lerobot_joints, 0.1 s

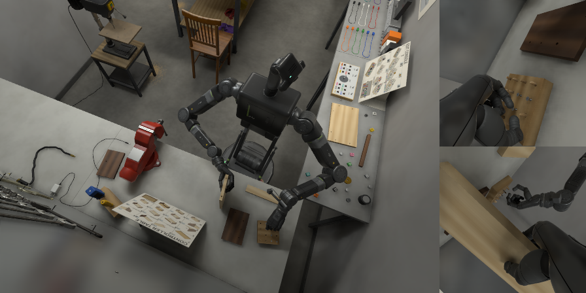R joints 40 38 -68 115 -11 -17 -36, 478 15 162, 96 28 2, -28 95 -15, 8, tips 15 39 124, 17 63 124, 3 62 124, -13 59 121, -28 61 109. L joints 25 57 -34 111 29 -63 26, 487 337 55, 14 23 -96, -97 21 -9, 5, tips 17 -32 106, 18 -61 108, 6 -43 74, -10 -40 66, -22 -40 59. Torso joints 375. Base. Camera 725 145 1380, -35 -21 -91, -51 86 -1
{"right_j1.pos": 40.4, "right_j2.pos": 38.5, "right_j3.pos": -68.5, "right_j4.pos": 115.0, "right_j5.pos": -10.9, "right_j6.pos": -16.6, "right_j7.pos": -35.6, "right_grip.pos": 9, "right_thumb_x.pos": 14.5, "right_thumb_y.pos": 39.0, "right_thumb_z.pos": 123.7, "right_index_x.pos": 16.9, "right_index_y.pos": 62.9, "right_index_z.pos": 124.1, "right_middle_x.pos": 3.4, "right_middle_y.pos": 61.8, "right_middle_z.pos": 124.3, "right_ring_x.pos": -12.9, "right_ring_y.pos": 59.4, "right_ring_z.pos": 120.9, "right_little_x.pos": -27.8, "right_little_y.pos": 60.7, "right_little_z.pos": 108.7, "left_j1.pos": 25.3, "left_j2.pos": 56.6, "left_j3.pos": -34.4, "left_j4.pos": 110.6, "left_j5.pos": 29.1, "left_j6.pos": -63.4, "left_j7.pos": 25.7, "left_grip.pos": 5, "left_thumb_x.pos": 17.3, "left_thumb_y.pos": -32.3, "left_thumb_z.pos": 106.5, "left_index_x.pos": 18.3, "left_index_y.pos": -61.3, "left_index_z.pos": 108.3, "left_middle_x.pos": 6.0, "left_middle_y.pos": -43.5, "left_middle_z.pos": 74.4, "left_ring_x.pos": -9.6, "left_ring_y.pos": -40.4, "left_ring_z.pos": 65.6, "left_little_x.pos": -21.6, "left_little_y.pos": -39.6, "left_little_z.pos": 59.3, "t1.pos": 375.2, "forward.pos": 0.0, "left.pos": 0.0, "turn_left.pos": 0.0}

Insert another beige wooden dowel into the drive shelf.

{"right_j1.pos": 40.2, "right_j2.pos": 38.5, "right_j3.pos": -68.6, "right_j4.pos": 114.8, "right_j5.pos": -10.8, "right_j6.pos": -16.6, "right_j7.pos": -35.5, "right_grip.pos": 0, "right_thumb_x.pos": 20.4, "right_thumb_y.pos": 76.8, "right_thumb_z.pos": 101.9, "right_index_x.pos": 20.0, "right_index_y.pos": 35.9, "right_index_z.pos": 112.1, "right_middle_x.pos": 4.4, "right_middle_y.pos": 54.5, "right_middle_z.pos": 121.1, "right_ring_x.pos": -12.0, "right_ring_y.pos": 54.8, "right_ring_z.pos": 119.5, "right_little_x.pos": -27.8, "right_little_y.pos": 59.7, "right_little_z.pos": 108.7, "left_j1.pos": 24.8, "left_j2.pos": 56.0, "left_j3.pos": -34.7, "left_j4.pos": 109.6, "left_j5.pos": 28.4, "left_j6.pos": -62.4, "left_j7.pos": 25.6, "left_grip.pos": 6, "left_thumb_x.pos": 17.4, "left_thumb_y.pos": -32.3, "left_thumb_z.pos": 106.0, "left_index_x.pos": 18.2, "left_index_y.pos": -61.4, "left_index_z.pos": 108.3, "left_middle_x.pos": 6.0, "left_middle_y.pos": -43.5, "left_middle_z.pos": 74.5, "left_ring_x.pos": -9.6, "left_ring_y.pos": -40.4, "left_ring_z.pos": 65.0, "left_little_x.pos": -21.3, "left_little_y.pos": -39.7, "left_little_z.pos": 58.7, "t1.pos": 375.1, "forward.pos": 0.0, "left.pos": 0.1, "turn_left.pos": 0.0}
